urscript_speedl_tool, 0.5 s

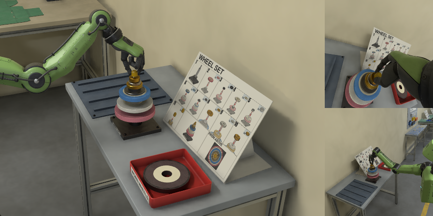R -90 708 1465, 2 100 2, 99 -2 -11, 4, tips 15 35 124, 22 62 126, 7 45 63, -10 43 56. Base. Camera 930, 1 50 86, 100 -2 0

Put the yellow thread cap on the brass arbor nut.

speedl(in_tool([0.001, 0.000, -0.016, 0.00, 0.01, -0.02]), a=5)
rq_move(255)
set_thumb([0.004, 0.014, -0.009])
set_index([0.002, -0.010, -0.008])
set_middle([0.000, 0.000, 0.000])
set_ring([0.000, 0.000, 0.000])
set_base([0.000, 0.000, 0.002])
